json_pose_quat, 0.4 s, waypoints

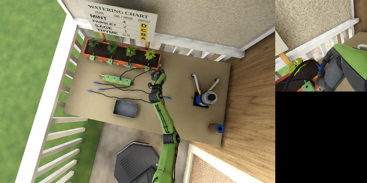R 626 -607 158, 78 -11 -61, -13 -99 2, 2, tips 17 34 106, 19 59 108, 6 45 63, -10 43 55. Base. Camera 439 -331 1234, 13 -8 -99, -59 -81 -1
{"arm": {"position": [0.626, -0.607, 0.158], "rotation": [0.035, 0.897, -0.053, 0.438], "gripper": 0.002, "thumb": [0.017, 0.034, 0.106], "index": [0.019, 0.059, 0.108], "middle": [0.006, 0.045, 0.063], "ring": [-0.010, 0.043, 0.055]}, "base": [0.000, 0.000, 0.000]}

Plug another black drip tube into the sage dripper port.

{"arm": {"position": [0.637, -0.606, 0.159], "rotation": [0.028, 0.895, -0.052, 0.441], "gripper": 0.000, "thumb": [0.018, 0.041, 0.103], "index": [0.020, 0.052, 0.104], "ring": [-0.010, 0.042, 0.055]}}
